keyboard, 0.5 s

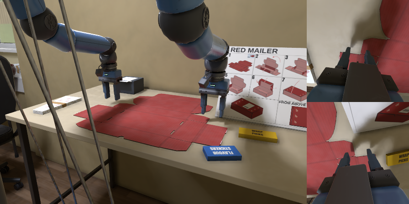R 215 280 766, 3 100 7, 89 0 -46, 54. L -188 281 973, 3 100 6, 89 0 -46, 45. Base. Camera 325, 0 30 95, 100 0 0

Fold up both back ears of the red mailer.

R> d4 f23 w6 k4 e1 j2 x54 L> d4 f24 w8 k3 j1 x45
